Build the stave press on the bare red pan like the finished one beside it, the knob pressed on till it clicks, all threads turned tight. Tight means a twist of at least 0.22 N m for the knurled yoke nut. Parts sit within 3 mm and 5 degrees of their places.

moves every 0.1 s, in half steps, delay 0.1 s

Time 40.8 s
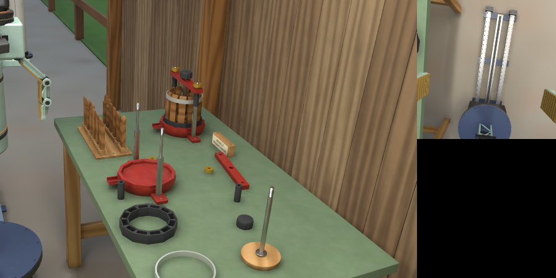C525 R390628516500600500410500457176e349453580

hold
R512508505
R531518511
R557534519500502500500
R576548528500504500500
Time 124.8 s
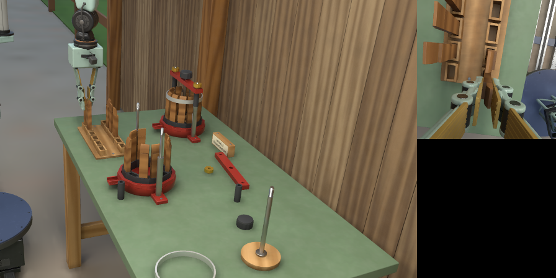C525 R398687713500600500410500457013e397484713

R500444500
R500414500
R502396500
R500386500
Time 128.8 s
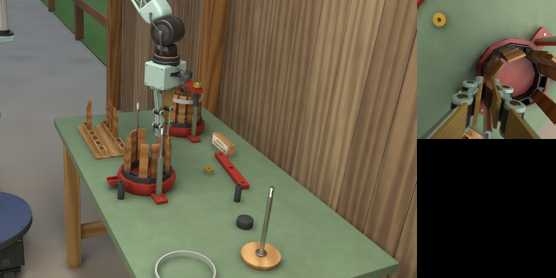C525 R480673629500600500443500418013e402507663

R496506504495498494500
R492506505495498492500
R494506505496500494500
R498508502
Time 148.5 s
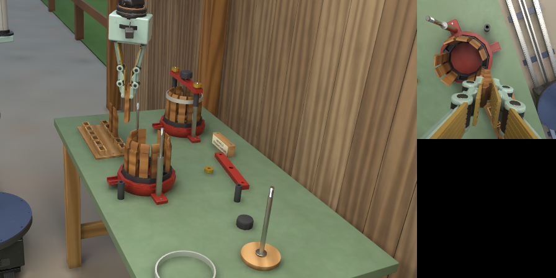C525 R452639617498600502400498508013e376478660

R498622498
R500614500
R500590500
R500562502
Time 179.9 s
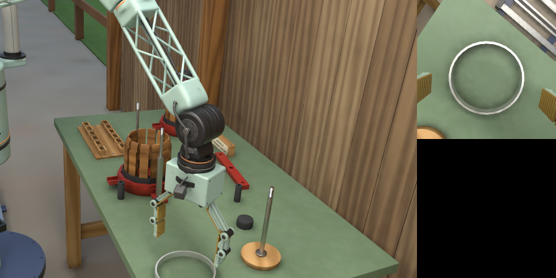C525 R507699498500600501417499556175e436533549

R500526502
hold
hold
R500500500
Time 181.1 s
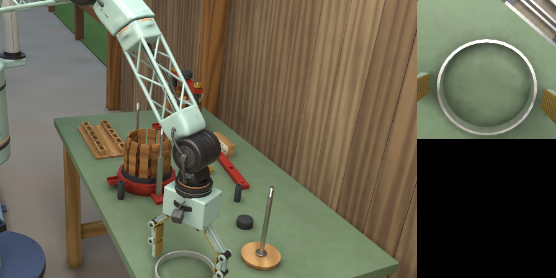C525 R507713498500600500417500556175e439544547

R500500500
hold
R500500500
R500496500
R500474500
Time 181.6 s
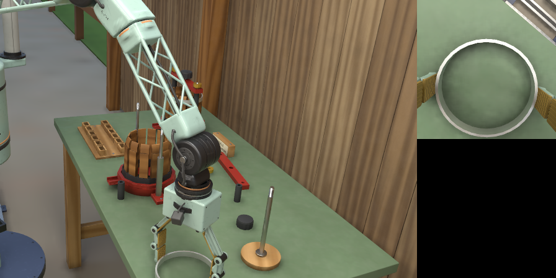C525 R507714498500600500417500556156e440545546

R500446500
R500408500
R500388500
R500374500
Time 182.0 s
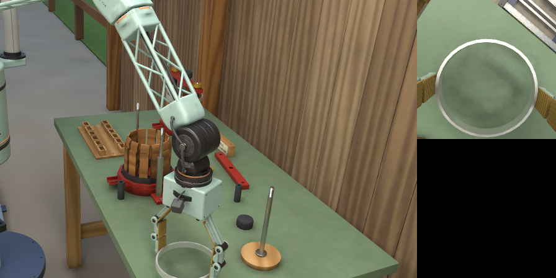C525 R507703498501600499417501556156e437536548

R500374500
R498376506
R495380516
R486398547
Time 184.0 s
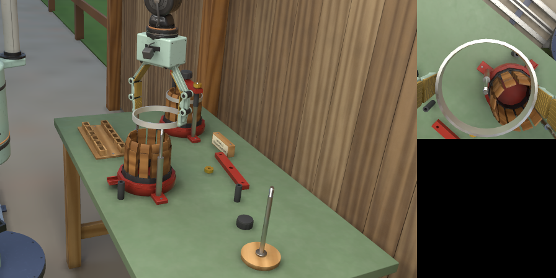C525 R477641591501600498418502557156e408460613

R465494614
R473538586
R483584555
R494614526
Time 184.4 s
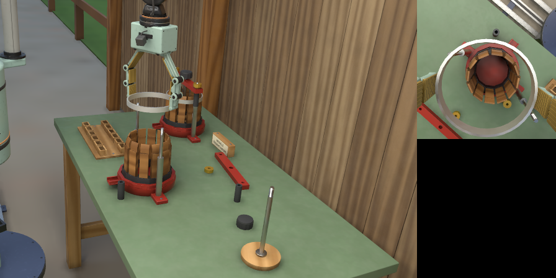C525 R470645612501600498417502556156e411461623

R497612508
R500588500
R502562500
R500528500
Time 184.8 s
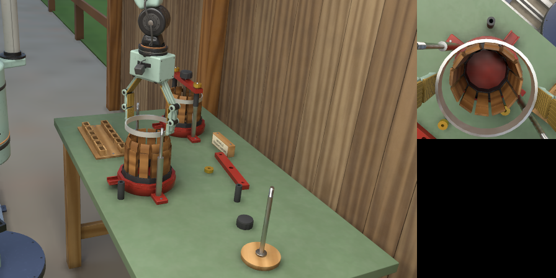C525 R470665614500600500417500556156e423472621

R498508500
hold
hold
hold
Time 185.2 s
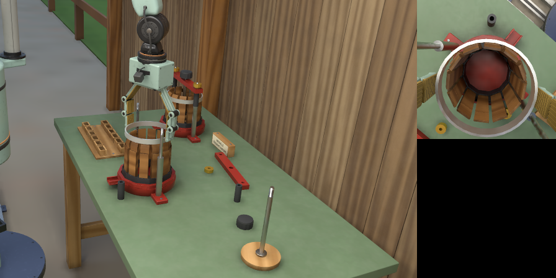C525 R470669614500600500417500556156e426475621

hold
R500500500
R500502500
R500504500
R500506500
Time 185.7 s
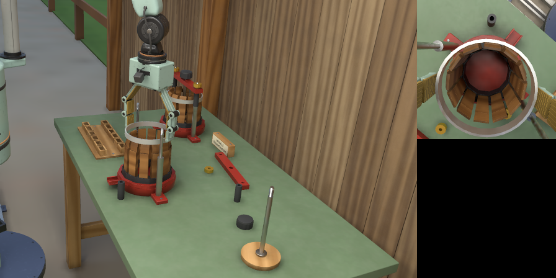C525 R470669614500600500417500556156e427475621

R500508500
R500508500
R500508500
R500508500
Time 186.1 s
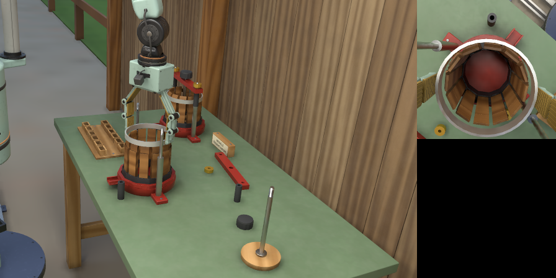C525 R470671614500600500417500556156e428476621

R500510500
R500508500
R500508500
R500508500
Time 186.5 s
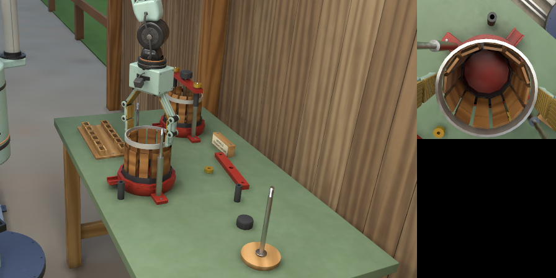C525 R470673614500600500417500556156e430478620

R500506500
hold
hold
hold
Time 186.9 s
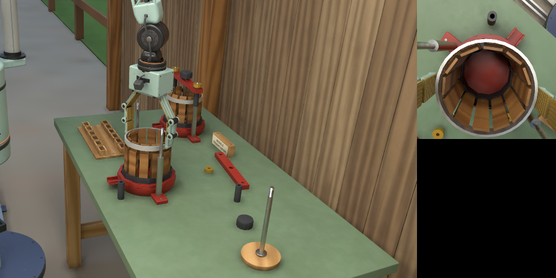C525 R470675614500600500417500556156e430479620

hold
R500508500
R500518500500500500515
R500516500
hold
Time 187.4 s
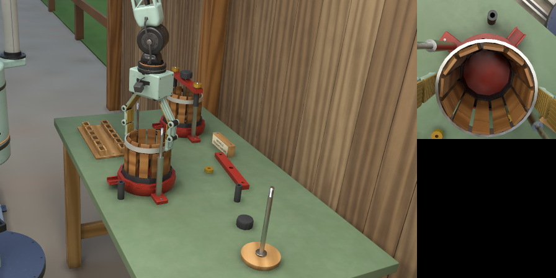C525 R470677614500600500417500556156e432481620

hold
hold
hold
R500496500
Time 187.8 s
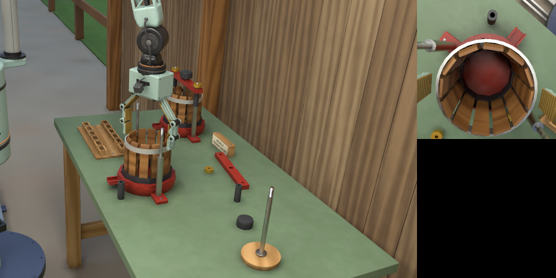C525 R470677614500600500417500556171e432481620

R500474500
R502446498
R513416491
R532404481500500502460
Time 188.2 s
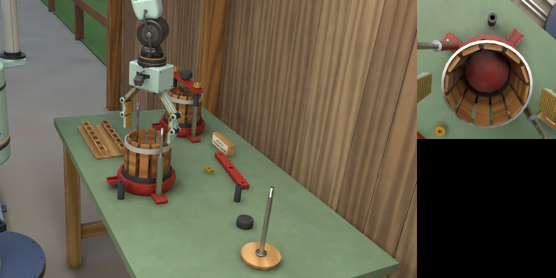C525 R470669614501600500417501556171e428477621

R561420461500500502460
R587446443500500502460
R602470432500500502460
R604476428500500500460
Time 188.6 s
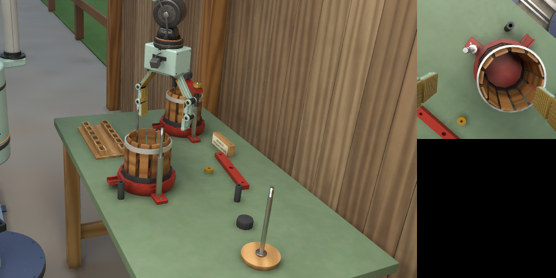C525 R485654605499600500417499556150e421470618

R602478426500500498460
R599478422498500496460
R593478415498500496460
R590478409496500496460
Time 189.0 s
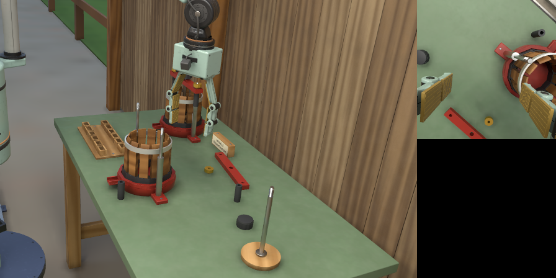C525 R506648589498600501417498556110e427478609

R586480405496500496460
R580478402498500496460
R577478398498500496462
R575480396
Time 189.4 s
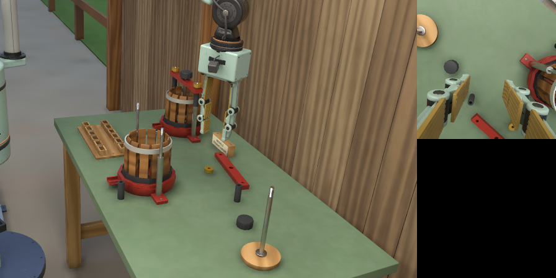C525 R523643568498600502417498556052e433488599

R575480398
R573480398
R573480398
R573480398
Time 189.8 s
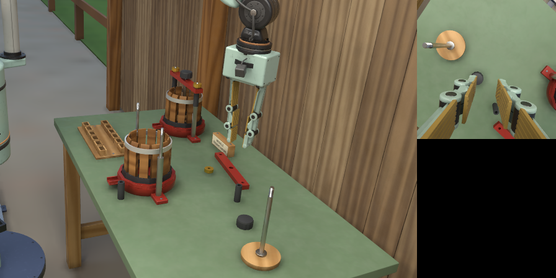C525 R541637544498600502417498556036e442507584

R566486409
R557492420
R552502430
R545540437
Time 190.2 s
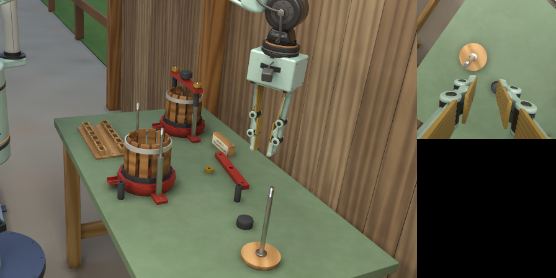C525 R552634528499600502417498556036e447523576

R536576449
R523580470
R511558489
R504528500
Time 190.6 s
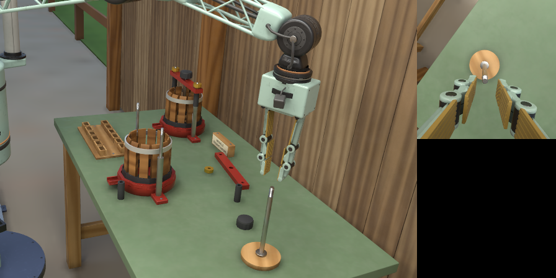C525 R558647519499600502417498556036e453545570

hold
R500500500
hold
R500508500
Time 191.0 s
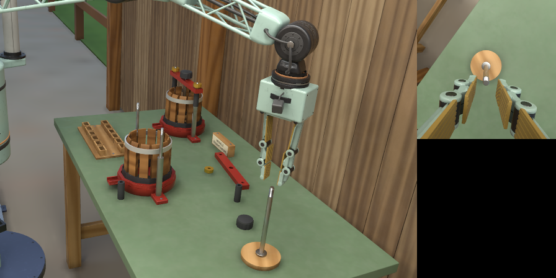C525 R558649519500600500417500556036e453545570

R502528500
R502556498
R502586498
R500596500
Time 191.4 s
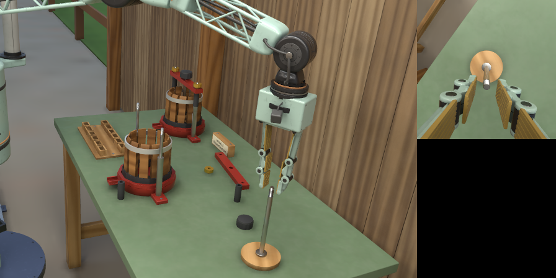C525 R558657519500600500417499556036e454548570

R500582500
R500554500498500498464
R500526500
hold
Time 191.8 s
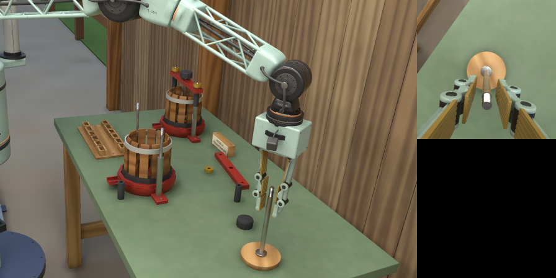C525 R558673519500600500417500556030e456556569

hold
hold
hold
R500492500
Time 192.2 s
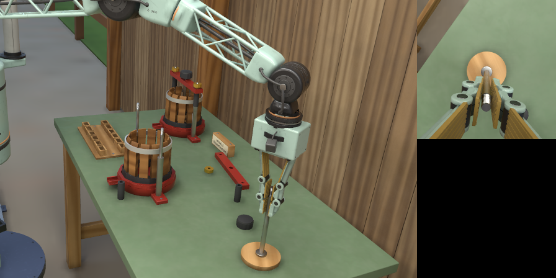C525 R558674519500600500417500556013e456556569

R500472502
R498448504
R493436513
R488438523
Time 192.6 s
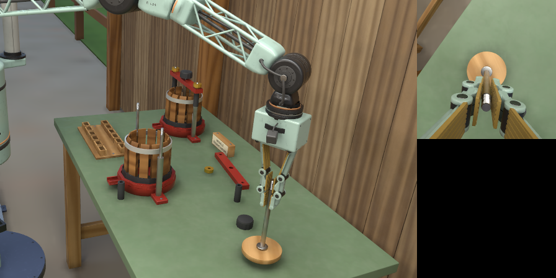C525 R558667520501600500417501556013e455551569

R481444535
R474450544
R467460556
R463462565
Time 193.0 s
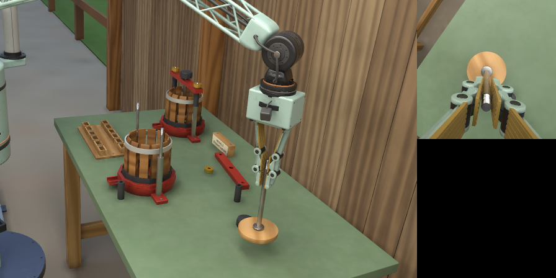C525 R553656528502600499417502556013e451534574

R458462575
R453458586
R448454594
R446454598
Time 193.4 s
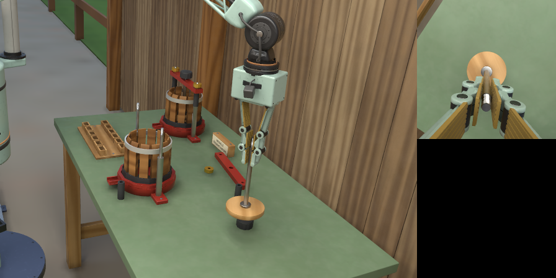C525 R544649545502600498417503556013e445513584

R446454600
R446454600
R444452600
R446454600
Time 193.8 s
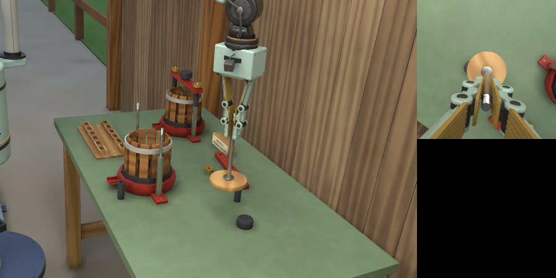C525 R532639567503600498417503556013e437493597

R444454600
R442454598
R434454591
R427454584
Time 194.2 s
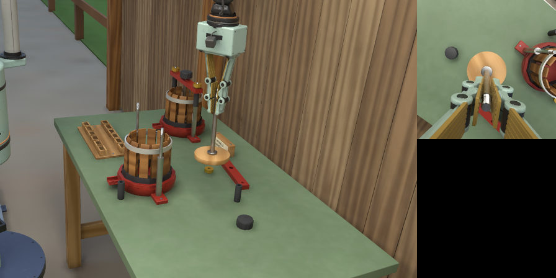C525 R517629591502600498417503556013e423473613

R418454576
R410454565
R403456554
R402458542
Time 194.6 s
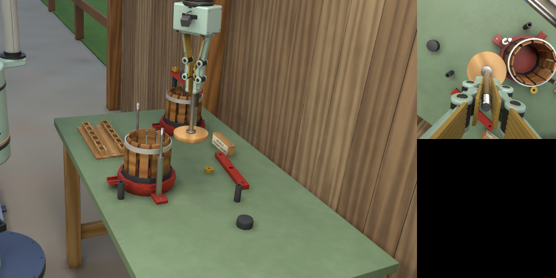C525 R498620605503600499417503556013e407459622

R407462533
R418468527
R430478522
R440488517
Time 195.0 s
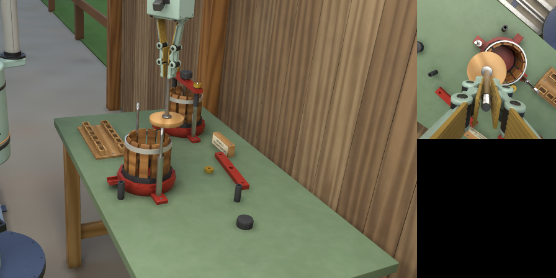C525 R479614612502600499417502556013e392449626

R453502512
R465518509
R475538506
R486552505
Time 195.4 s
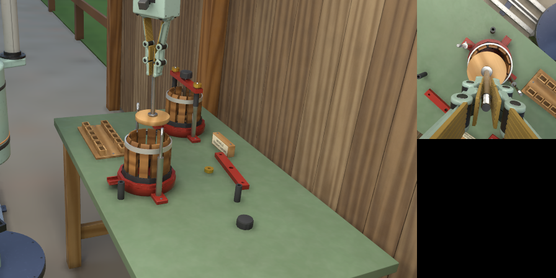C525 R471618614501600500417501556013e390447626

R494552504
R498544500
R500524500
hold
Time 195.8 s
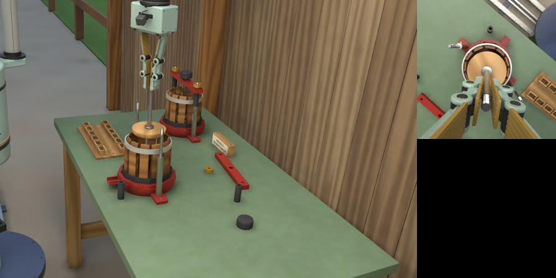C525 R470628614500600500417500556013e396451626

hold
hold
R498518498
R498540498
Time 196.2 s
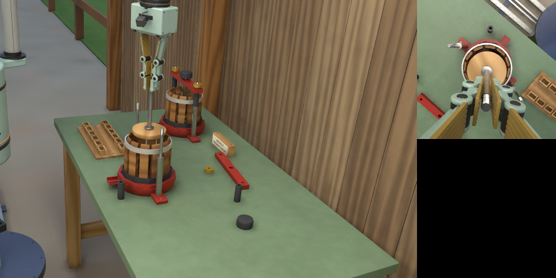C525 R470629614500600500417500556013e397452625

R500568500
R500582500
R502588500
R500584500
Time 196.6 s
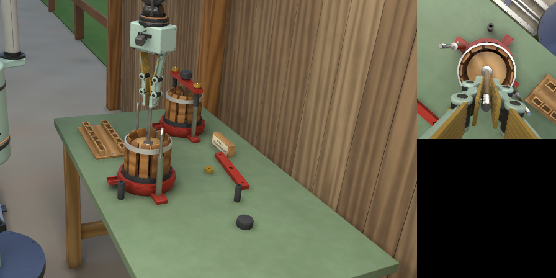C525 R470644614500600500417500556013e406458624

R498564500
R500542500
R500518500
hold
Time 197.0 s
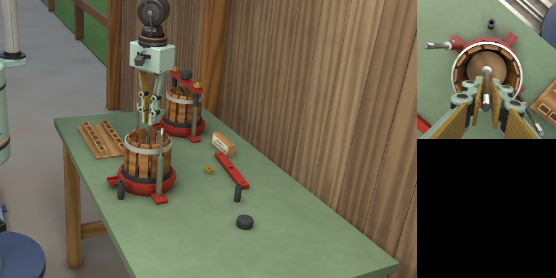C525 R470657614500600500417500556013e418467622

hold
hold
R500518500
R500536500
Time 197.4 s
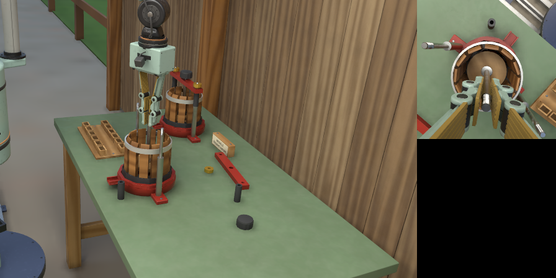C525 R470658614500600500417500556013e419468622

R500544502
R498538502500500500515
R500522500
hold
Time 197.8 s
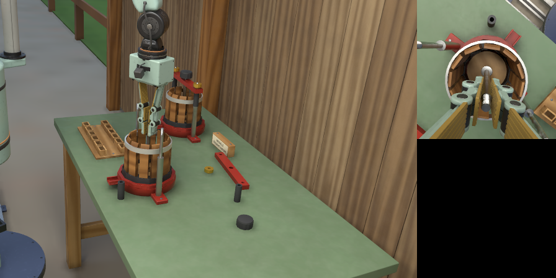C525 R470667614500600500417501556020e425473621

hold
R500496500
R500480500
R498452500
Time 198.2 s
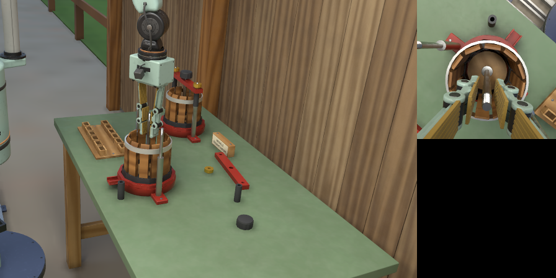C525 R470665614501600500417501556028e423472622

R500422500
R500402500
R493394491
R486408477500500502516
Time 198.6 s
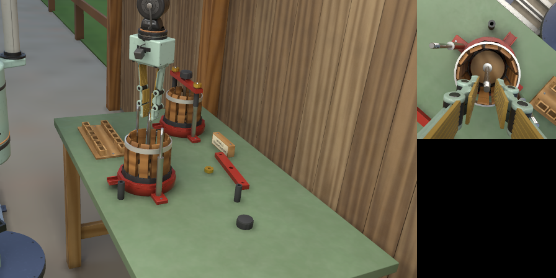C525 R470648614501600500417501556028e413463623

R474472452
R461538435
R458578426
R456582428
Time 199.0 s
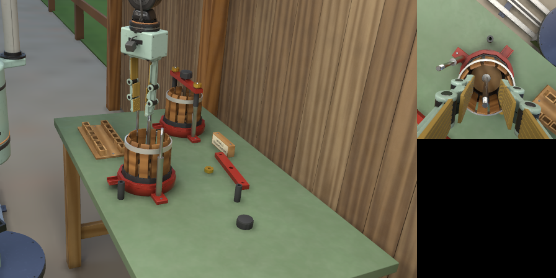C525 R462648601501600500417500556044e407460615

R457582432
R461588437
R468596449
R477606464
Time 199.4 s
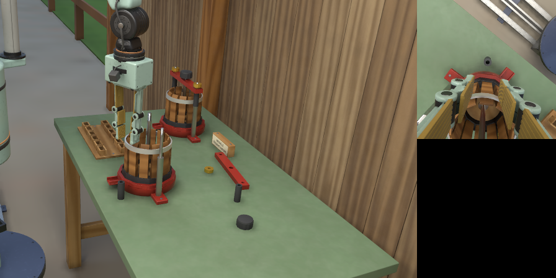C525 R454667588500600501417500556044e417471601

R488608481
R495602494498500500500
R500580500
R500554500
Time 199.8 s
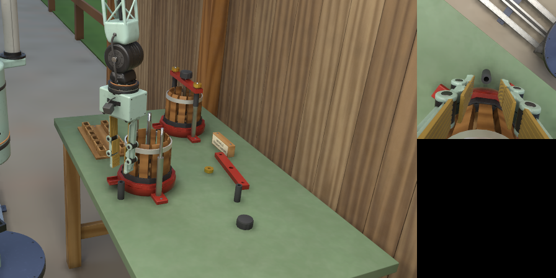C525 R452687586500600501417499556044e428484594

R500524500
R500508500
hold
hold
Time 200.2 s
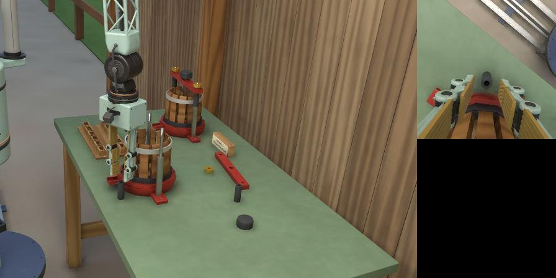C525 R452691585500600500417500556044e433491593

R500524500
R500548500
R500558500
R498548500500500500460
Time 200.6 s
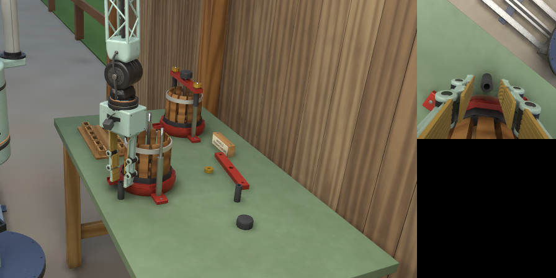C525 R452700585500600500417500556044e438498591

R498526500500500500460
R500510500500500500460
R500500502500500498462
R500500500
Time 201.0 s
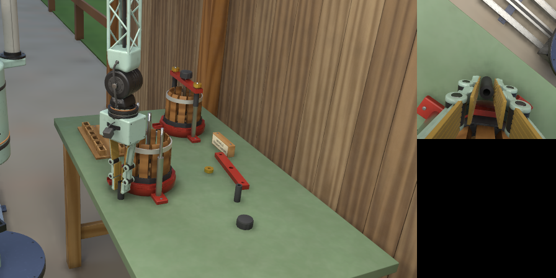C525 R452703586500600500417500556021e440501590

R500500500500500500500
R500496500
R500476500
R498450500
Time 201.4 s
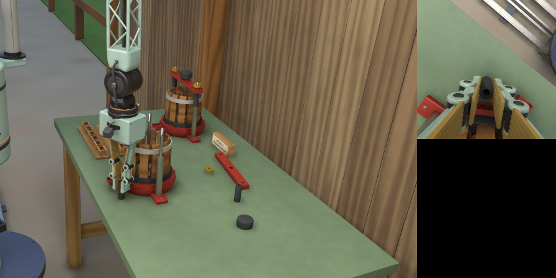C525 R452701586500600500417500556020e439500590

R500418500
R500396500
R500382500
R500380500
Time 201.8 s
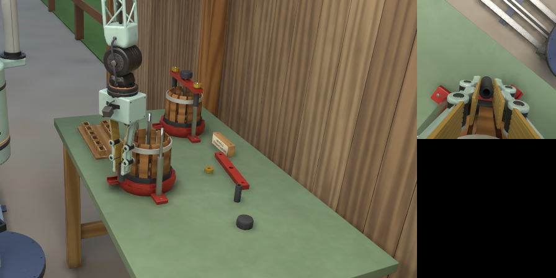C525 R452680585501600500417501556020e426481596

R502382500
R506382500
R524386502
R542392505
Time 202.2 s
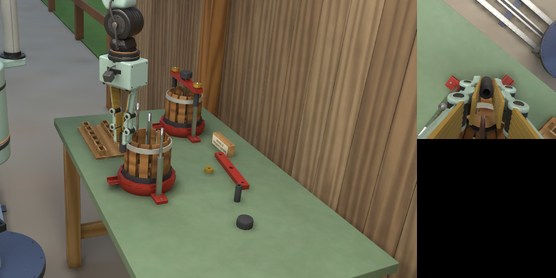C525 R454655586501600500417501556020e408463603

R562400507
R578410508
R586416509
R585428511
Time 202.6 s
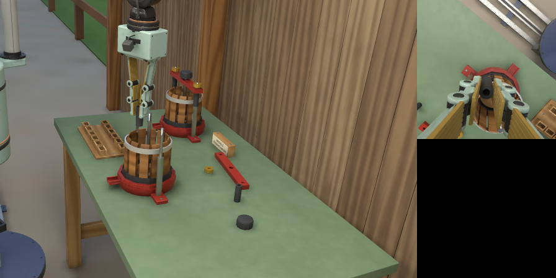C525 R469635587499600500417499556020e401456610

R577474510
R564526507
R538554503
R512548501
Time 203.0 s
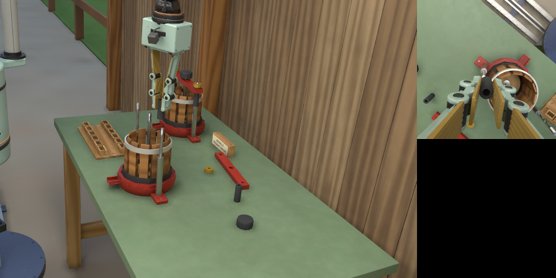C525 R482636589498600500417498556020e409462610

R500526500
R500510500
hold
hold
